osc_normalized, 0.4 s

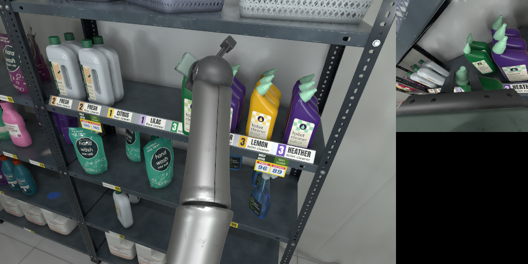R 474 -68 1010, 82 48 -30, 25 -79 -56, 29. Base. Camera -145 -289 1240, 80 26 -54, 33 -94 3

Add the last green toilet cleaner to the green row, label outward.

[0.447, 0.241, 0.008, -0.007, -0.039, -0.003, 1.00, 0.000, 0.000, 0.000]
